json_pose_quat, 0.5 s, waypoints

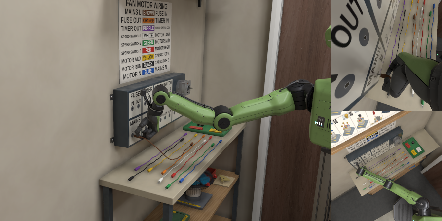R 668 -508 152, 71 -7 -70, -67 -41 -62, 1, tips 17 35 106, 19 55 108, 6 45 63, -10 43 56. Base. Camera 1258 764 647, -48 -84 -25, -87 49 2
{"arm": {"position": [0.668, -0.508, 0.152], "rotation": [0.179, -0.767, 0.514, -0.340], "gripper": 0.001, "thumb": [0.017, 0.035, 0.106], "index": [0.019, 0.055, 0.108], "middle": [0.006, 0.045, 0.063], "ring": [-0.010, 0.043, 0.056]}, "base": [0.000, 0.000, 0.000]}

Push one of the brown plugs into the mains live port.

{"arm": {"position": [0.669, -0.510, 0.152], "rotation": [0.180, -0.767, 0.514, -0.340], "gripper": 0.000, "thumb": [0.021, 0.055, 0.094], "index": [0.023, 0.036, 0.094], "middle": [0.006, 0.045, 0.062]}}
